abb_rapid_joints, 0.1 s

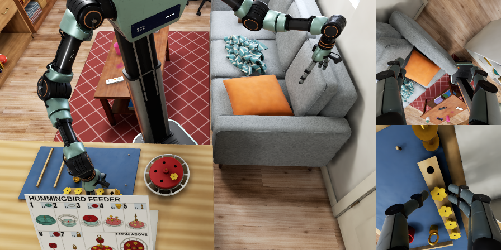R joints -7 43 78 44 -73 48, 378 -531 40, 1 0 -100, 55 -83 0, 39, tips 0 -28 145, 12 28 147, -12 27 147. L joints 45 30 57 22 -105 74, 599 488 274, 0 0 -100, 0 -100 0, 126, tips 0 75 145, 12 -74 147, -12 -74 147. Torso joints 932. Base. Camera 981 -487 1111, -48 35 -80, 61 79 -3
T_ROB_R: MoveAbsJ [-7.0,42.9,78.0,44.3,-73.2,47.9], vmax, fine, tool0;
T_ROB_R: g_MoveTo 38.5;
T_ROB_R: Set_thumb [0.0,-28.2,145.3];
T_ROB_R: Set_index [11.5,27.6,147.0];
T_ROB_R: Set_middle [-11.5,27.4,146.9];
T_ROB_L: MoveAbsJ [45.2,30.5,57.3,22.4,-105.0,73.8], vmax, fine, tool0;
T_ROB_L: g_MoveTo 126.1;
T_ROB_L: Set_thumb [0.0,75.1,145.5];
T_ROB_L: Set_index [11.5,-74.1,146.5];
T_ROB_L: Set_middle [-11.5,-74.1,146.5];
Set_torso [932.3];
Set_base [0.0,0.0,0.0];

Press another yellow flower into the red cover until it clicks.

T_ROB_R: MoveAbsJ [-7.1,42.9,78.2,44.0,-73.3,47.5], vmax, fine, tool0;
T_ROB_R: g_MoveTo 25.7;
T_ROB_R: Set_thumb [0.0,-23.2,144.8];
T_ROB_R: Set_index [11.5,22.9,146.5];
T_ROB_R: Set_middle [-11.5,22.7,146.4];
Set_base [0.2,0.0,0.0];
